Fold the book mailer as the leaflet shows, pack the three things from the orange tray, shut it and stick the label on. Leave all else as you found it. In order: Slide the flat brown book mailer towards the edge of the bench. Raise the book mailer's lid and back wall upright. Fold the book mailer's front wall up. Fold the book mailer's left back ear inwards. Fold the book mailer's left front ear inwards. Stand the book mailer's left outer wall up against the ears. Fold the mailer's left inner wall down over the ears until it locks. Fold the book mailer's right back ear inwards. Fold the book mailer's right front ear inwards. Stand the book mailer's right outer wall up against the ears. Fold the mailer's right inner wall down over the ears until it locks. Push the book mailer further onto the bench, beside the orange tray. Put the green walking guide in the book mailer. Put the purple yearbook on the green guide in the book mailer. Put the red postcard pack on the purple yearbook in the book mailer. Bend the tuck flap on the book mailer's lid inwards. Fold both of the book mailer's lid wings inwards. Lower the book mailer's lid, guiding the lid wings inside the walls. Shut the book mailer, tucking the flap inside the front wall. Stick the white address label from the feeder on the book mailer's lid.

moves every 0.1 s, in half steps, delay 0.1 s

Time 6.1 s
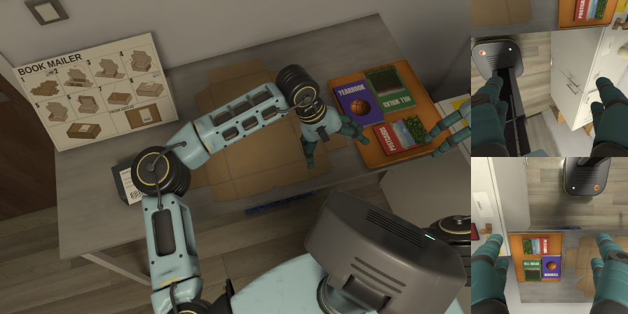C563 R605681347500600500403500475112t519434631i519566631m481566631r481434631e644637283 L546697354549586485586454523112t519566631i519434631m481434631r481566631e453662324

L582408547479460378500e457566488
L549396586479442376500e456574484
L505398627478422381500e454578478
L451420666473402391500e452578472
L396460692467386406500e451580465
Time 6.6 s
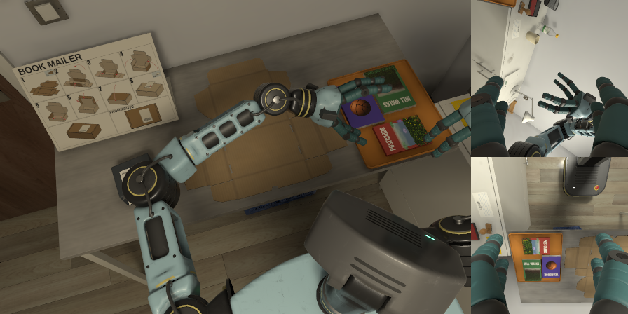C563 R605681347500600500403500475112t519434631i519566631m481566631r481434631e644637283 L560678368598521503517415550112t519566631i519434631m481434631r481566631e445673322

L342516703458372426500
L299580694447364448500e458580457
L260624671434362460500e462580453
L218638644419360457500e470582450
L185642606406364450500e476580448
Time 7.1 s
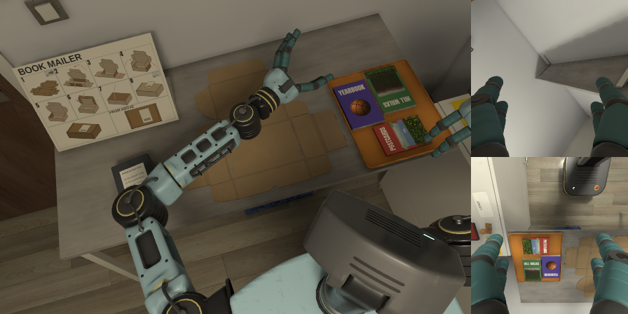C563 R605681347500600500403500475112t519434631i519566631m481566631r481434631e644637283 L526684408563496578435443550112t519566631i519434631m481434631r481566631e436688314

L177652556396372445500e482578445
L200670496392388443500e484572446
L246678444392408446500e488564448
L299670408398428451500e491554451
L352646391408446456500e493542457
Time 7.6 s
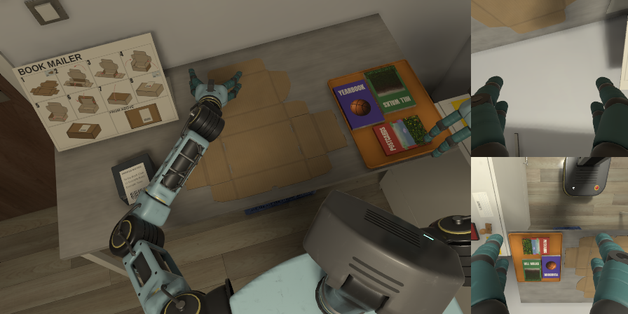C563 R605681347500600500403500475112t519434631i519566631m481566631r481434631e644637283 L467716416500549587400495503112t519566631i519434631m481434631r481566631e431703303

L393618391422460461500e494532464
L428588404438472468500e497524471
L454562424454482475500e499518480
L472536450470490486500
L486518473
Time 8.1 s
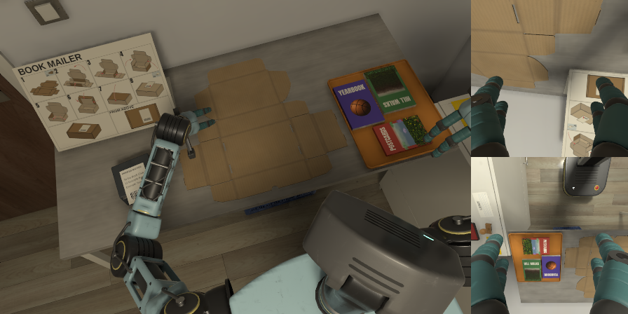C563 R605680347500600500403500475112t519434631i519566631m481566631r481434631e644637283 L448737397499583556403513478112t519566631i519434631m481434631r481566631e429709295

hold
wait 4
L499498496
hold
hold
L499498496
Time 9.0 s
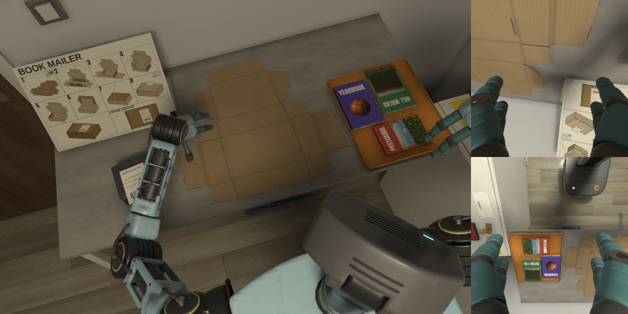C563 R605681347500600500403500475112t519434631i519566631m481566631r481434631e644637283 L447739395499586551404514476112t519566631i519434631m481434631r481566631e429710294

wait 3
R497500497
R488502502501500507500
R468508511499500518500
R438514522501500536500e508516529
R405516536501500556500e511526542
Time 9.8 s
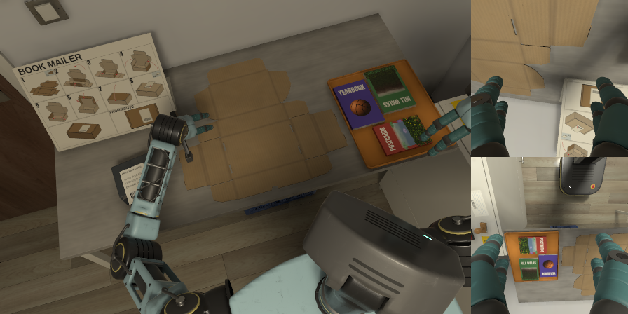C563 R602681349495600500403495475112t519434631i519566631m481566631r481434631e645638284 L447739395499586551404514476112t519566631i519434631m481434631r481566631e429710294

R373512549501504577500e514536553
R346498561497512598500e516550564
R330478576491526616500e515568575
R328456596481540629500e513582580
R344436622470558640500e509598581
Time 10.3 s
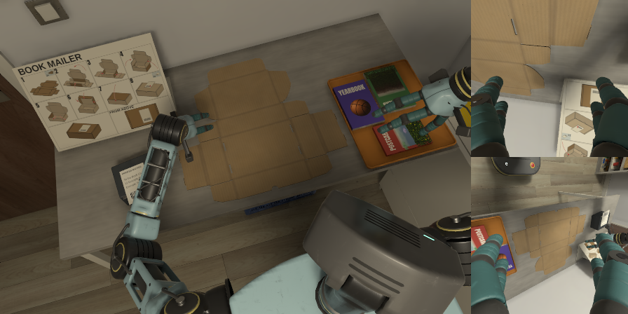C563 R574682360441580500421442482112t519434631i519566631m481566631r481434631e648645295 L447739395499586551404514476112t519566631i519434631m481434631r481566631e429710294

R379430655455576645500e502614578
R429446692437596644500
R485494723414612639500
R538574737392624627500
R576674724369630611500
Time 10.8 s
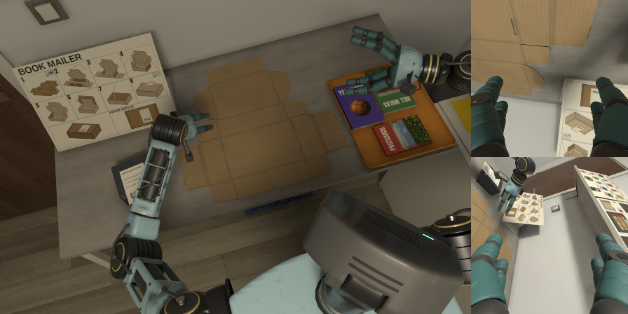C563 R555670395406505534509407537112t519434631i519566631m481566631r481434631e648668310 L447739395499586551404514476112t519566631i519434631m481434631r481566631e429710294

R592770683352630594500
R585820624347620572500
R557810567358606551500e423648513
R520746530376586531500e409624527
R479668512396566515500e398600546
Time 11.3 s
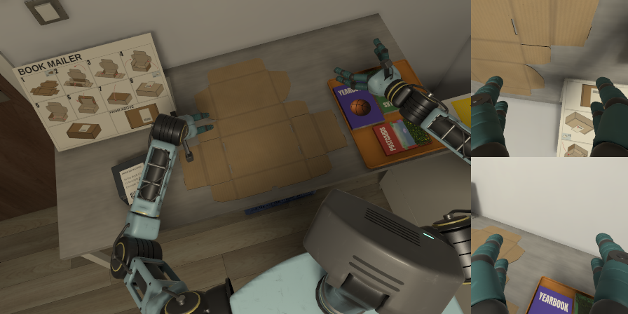C563 R572720429456525586587486548112t519434631i519566631m481566631r481434631e639697316 L447739395499586551404514476112t519566631i519434631m481434631r481566631e429710294

R443602500411544505500e393570561
R419558486423528501500e392546570
R406528473431514497500e395528570
R406510463438504496500e402514564
R412496458447498494500e414504556
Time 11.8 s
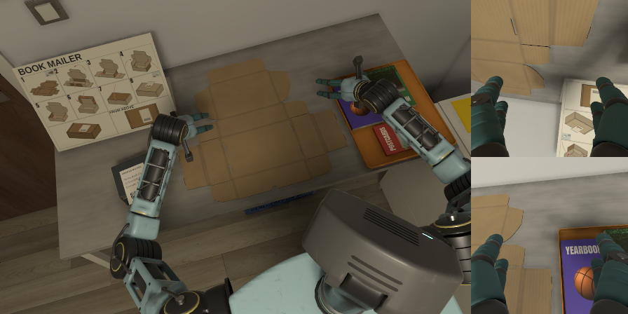C563 R561740428476570568597511524112t519434631i519566631m481566631r481434631e619712326 L447739395499586551404514476112t519566631i519434631m481434631r481566631e429710294

R423490456457494494500e427498546
R441488463468494495500e444494535
R459488472479494496500e459494523
R478492482487496497500
hold
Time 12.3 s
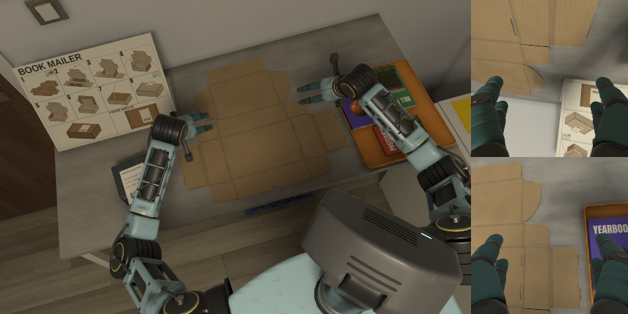C563 R548739421476585547596514524112t519434631i519566631m481566631r481434631e606712335 L447739395499586551404514476112t519566631i519434631m481434631r481566631e429710294

hold
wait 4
R500496497
hold
hold
hold
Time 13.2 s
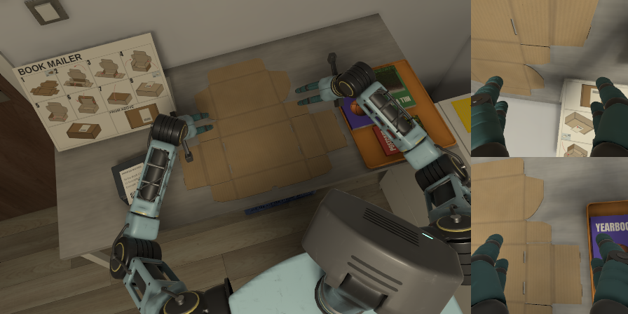C563 R547739420476586545596514524112t519434631i519566631m481566631r481434631e605712336 L447739395499586551404514476112t519566631i519434631m481434631r481566631e429710294

R500508503t500502500i500498500m500498500r500502500 L500508503t500498500i500502500m500502500r500498500
R499518508t500512500i500488500m500488500r500512500 L498518507t500488500i500512500m500512500r500488500
R497526513t500512500r500512500 L497526513t500488500i500512500m500512500
R497530515t500511500i500489500m500489500r500511500 L496530514t500489500i500511500m500511500r500489500
R496530514t500511500i500489500m500489500r500511500 L497530515t500489500i500511500m500511500r500489500
R496530514t500511500i500489500m500489500r500511500 L496530514t500489500i500511500m500511500r500489500
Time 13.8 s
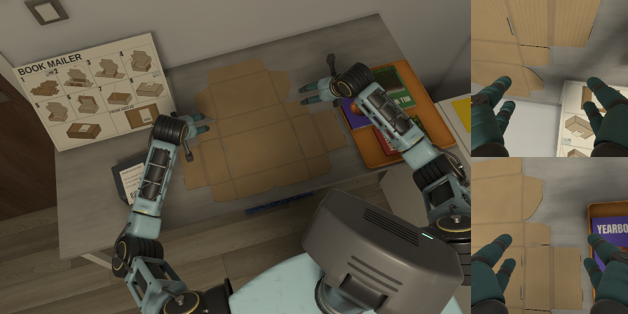C563 R547742422476586545596514524092t519447631i519554631m481554631r481446631e603712336 L446742397499586551404514476092t519553631i519446631m481446631r481554631e430710295

R496528514t500511500i500489500m500489500r500511500 L496528514t500489500i500511500m500511500r500489500
R497528515t500500499i500499500m500499500r500501500 L496528514t500500499i500501500m500501500r500499500
R497528515501498502500t500509499i500486499m500486499r500514499 L497530515t500491499i500514499m500514499r500486499
R497530515t500503500i500496500m500496500r500504500 L497530515t500497500i500504500m500504500r500496500
R497530515i500496499m500496499 L497530513i500504499m500504499r500496499
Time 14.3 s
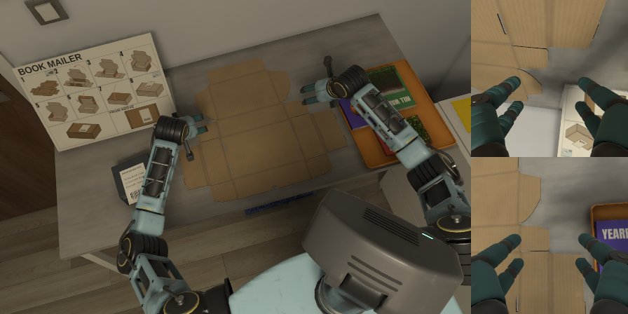C563 R546748425476586545596514524068t519458631i519543632m481543632r481458632e600712337 L446749400499586551404514476068t519542631i519457632m481457632r481543632e432711297

R497530515i500501500m500501500r500499500 L497530513i500499500m500499500r500501500
R497528515 L497530513
R496530514 L496530514
R496530514 L497530513
R496532511 L497532513
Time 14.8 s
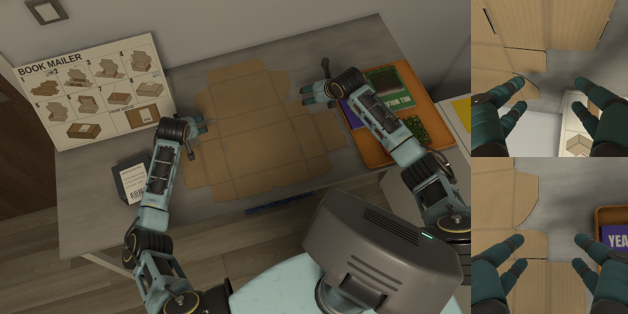C563 R545755429475586545596514525062t519461631i519539631m481539631r481461631e597713338 L445755403499586551404514476062t519539631i519461631m481461631r481539631e435711299

R498534510 L498534510
R498534507 L496534508
R498534504 L498534504
R498534504 L497532503
R500532500 L500530500
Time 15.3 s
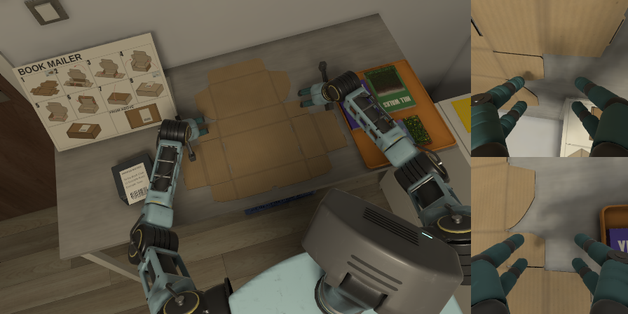C563 R544762432475586545596514525062t519461631i519539631m481539631r481461631e593713338 L444762406499586551404514476062t519539631i519461631m481461631r481539631e438711301

R500526500 L500526500
R500518497 L502518499
hold
hold
hold
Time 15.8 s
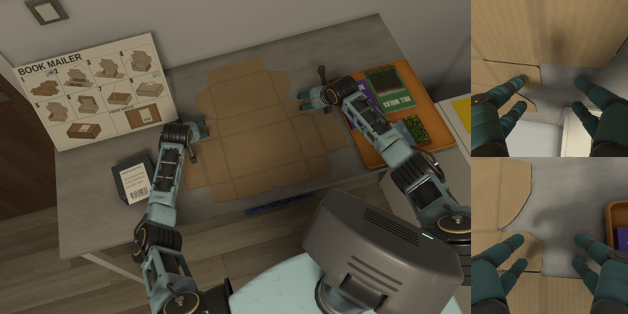C563 R544766432475586546596514525062t519461631i519539631m481539631r481461631e592713338 L444767406499586551404514476062t518539631i519461631m481461631r481539631e440712302

R504502486 L503504487499498498500
R507502471 L507504474
R512500449m500501500 L512504449500498497500
R516500428e558528461 L516504428
R518500414498502501500e567528453 L518504414
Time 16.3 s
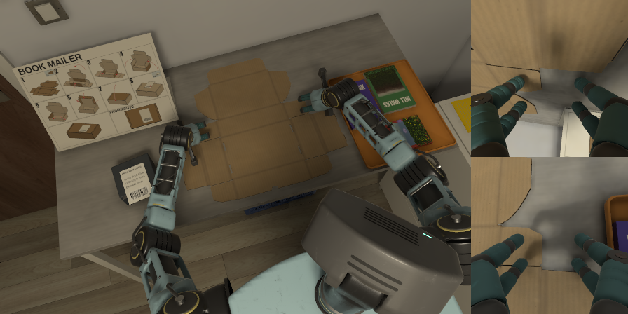C563 R545767429476586546596514525062t519461631i519539631m481538631r481461631e595715336 L445767404499586551404514475061t518539631i519461631m481461631r481539631e438713299

R518500405e568524447 L518504408t501501500
R517500404e564520446 L517504406499502498500
R517500404m500501500 L517506406t502501500
R517502404 L518506405
R518500405 L520504407
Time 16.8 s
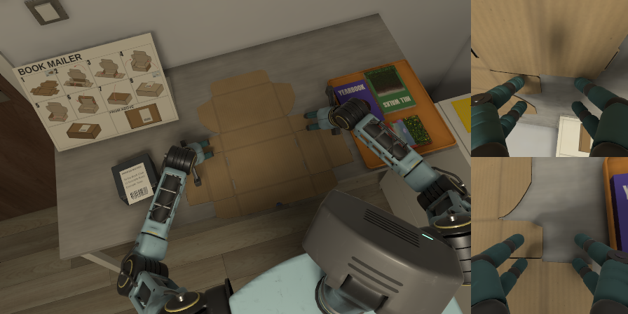C563 R548766412476585546596514524062t519461631i519539631m481539631r481461631e608720325 L448767387499585552404513476061t518538631i519461631m481461631r481539631e430719283

R518500414498502501500 L517506416
R515500426 L516506428t501502500
R513502440 L513506440
R511502453 L511506453t500502500
R508500468 L508506468
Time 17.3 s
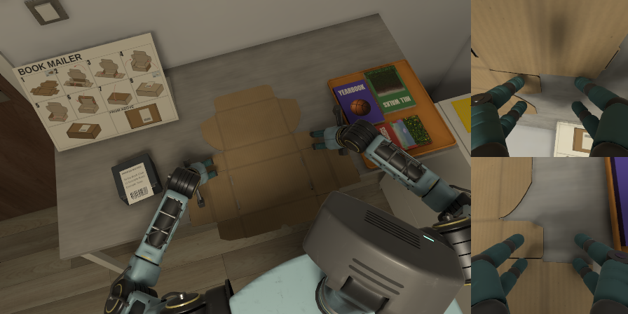C563 R552766396476585546596514524062t519461631i519539631m481539631r481461631e617721315 L451767371499586552404513476062t519539631i519461631m481461631r481539631e425719271

Rm500500501
L502504490
Lt501501501
L501504494500500497500
Rm500500499
hold
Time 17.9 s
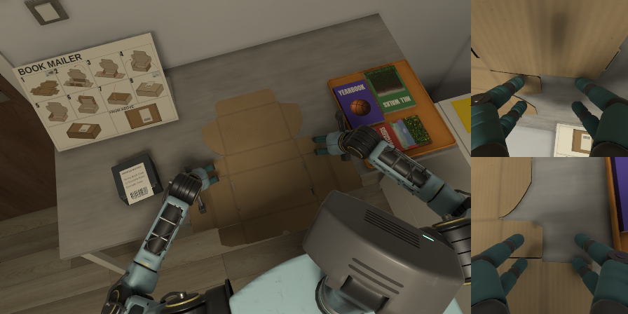C563 R552766392476586546596514524062t519461631i519539631m481539632r481461631e620721312 L452767368499586551404513476062t518539631i519461631m481461631r481539631e424719268

R500498497500500500500 L500500497
R498474504e503490513 L497478503
R496450511498500501500 L502454506
R495442525489502512500 L526446494504500502500
R493450536480506524500 L558454476508500507500t500499500
